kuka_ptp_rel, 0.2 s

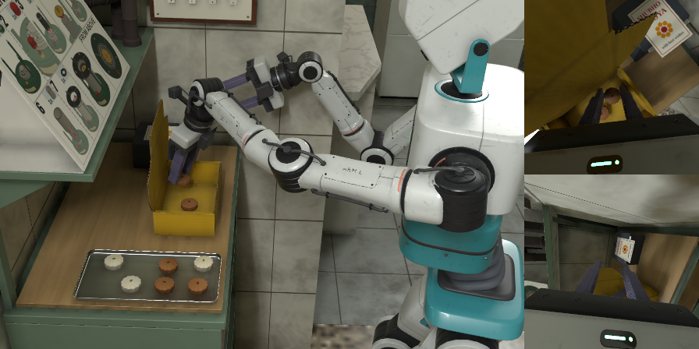R joints 31 10 -6 114 18 -78 91, 641 -186 191, 88 23 -42, -41 -11 -91, 50. L joints 81 -10 -65 34 55 -80 26, 673 -31 72, 33 -9 -94, -25 -97 0, 38. Torso joints 358. Base. Camera 133 1212 964, 22 -81 -55, -96 -28 3

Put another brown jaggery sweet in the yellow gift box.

R: PTP_REL {A1 -0.09, A2 0.07, A3 0.11, A4 0.15, A5 0.11, A6 -0.01, A7 -0.02}
L: PTP_REL {A1 -1.98, A2 -0.17, A3 -0.47, A4 -0.23, A5 -1.04, A6 1.83, A7 0.22}
L: GRIP(33.6)
